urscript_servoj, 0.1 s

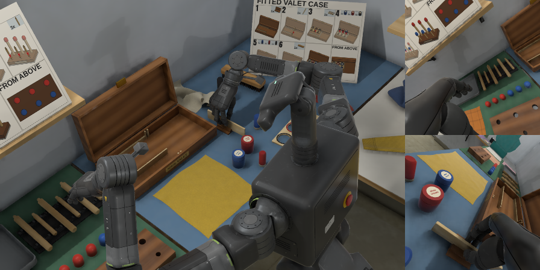R joints 68 59 -60 80 110 -80 -72, 493 -318 39, 0 0 -100, 6 100 0, 7, tips 15 35 125, 24 56 126, 6 58 126, -10 40 66, -22 39 60. L joints 86 70 -23 112 84 -115 32, 380 387 357, 0 0 -100, -100 0 0, 96, tips 15 12 123, 21 -106 124, 4 -106 125, -13 -107 122, -28 -104 102. Torso joints 229. Base. Camera -424 986 1496, 45 -57 -69, -81 -58 -5
servoj([1.1820, 1.0282, -1.0540, 1.4027, 1.9198, -1.3893, -1.2486]) # right
rq_move(237) # right
set_thumb([0.015, 0.035, 0.125]) # right
set_index([0.024, 0.056, 0.126]) # right
set_middle([0.006, 0.058, 0.126]) # right
set_ring([-0.010, 0.040, 0.066]) # right
set_little([-0.022, 0.039, 0.060]) # right
servoj([1.5096, 1.2289, -0.4058, 1.9550, 1.4747, -2.0157, 0.5568]) # left
rq_move(0) # left
set_thumb([0.015, 0.012, 0.123]) # left
set_index([0.021, -0.106, 0.124]) # left
set_middle([0.004, -0.106, 0.125]) # left
set_ring([-0.013, -0.107, 0.122]) # left
set_little([-0.028, -0.104, 0.102]) # left
set_torso([0.229])
set_base([0.000, 0.000, 0.0000])

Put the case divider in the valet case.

rq_move(254) # right
set_thumb([0.015, 0.038, 0.125]) # right
set_index([0.024, 0.051, 0.126]) # right
set_middle([0.006, 0.052, 0.126]) # right
set_little([-0.021, 0.039, 0.060]) # right
set_base([0.000, 0.000, 0.0007])
